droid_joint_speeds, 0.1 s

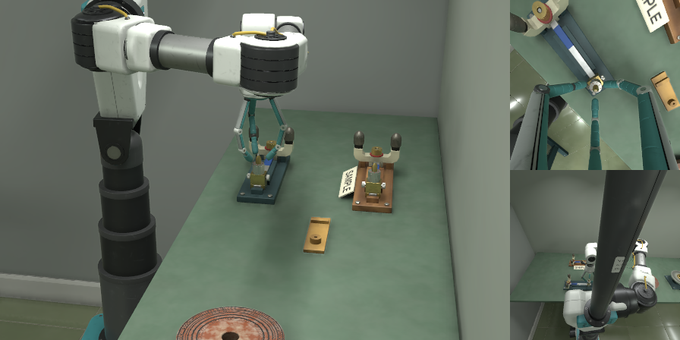R joints 92 31 -95 123 -92 86 -16, 332 -21 107, 0 1 -100, 31 -95 -1, 38, tips 0 -26 200, 22 13 200, -22 13 200. Torso joints 374. Base. Camera 449 -1691 795, -7 91 -40, 100 7 -1

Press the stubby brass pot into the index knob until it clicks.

[0.22, 0.01, 0.22, -0.01, 0.34, 0.18, -0.02, 0.66, 0.000, -0.012, 0.003, 0.011, 0.009, 0.003, -0.011, 0.009, 0.003, 0.000, 0.000, 0.000, 0.00]
